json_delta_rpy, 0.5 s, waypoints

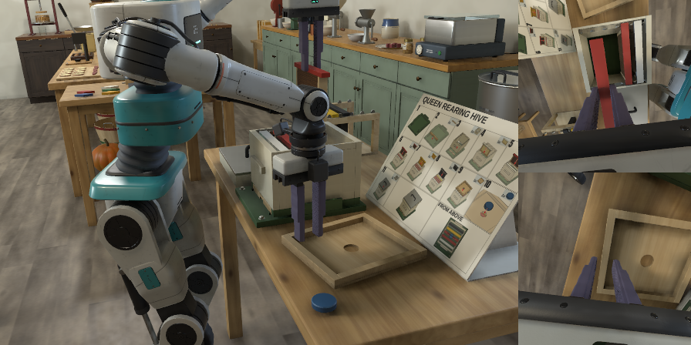R 423 -382 74, 0 0 -100, 86 51 0, 30. L 435 -11 344, 0 1 -100, -94 -34 0, 21. Base. Camera 413 -1253 529, -9 93 -35, 100 8 -4

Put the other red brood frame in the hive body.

{"right": {"position": {"x": -0.5, "y": 0.6, "z": 0.0}, "rotation": {"roll": 0.0, "pitch": -0.1, "yaw": 0.5}}, "left": {"position": {"x": -25.9, "y": -52.2, "z": -30.0}, "rotation": {"roll": -0.6, "pitch": -0.1, "yaw": -0.1}, "grip": 0.00}, "base": {"forward": -0.6, "left": 0.0, "turn_left": 0.0}}
